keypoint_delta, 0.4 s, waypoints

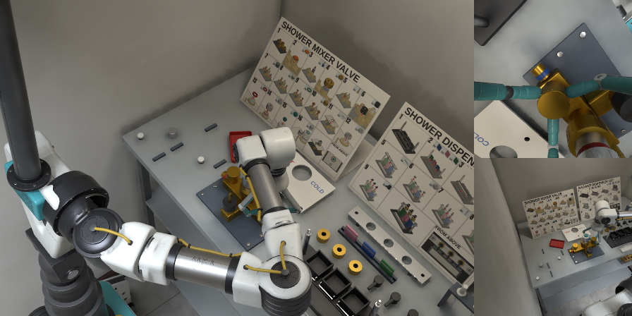R 140 1371 885, -1 100 0, -85 -1 53, 32, tips 0 -22 166, 20 12 167, -20 12 167. Camera 1417, 3 79 62, 100 -4 0

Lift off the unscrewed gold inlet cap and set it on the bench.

R499495499490500511511500490t500508496i490494495m510495495
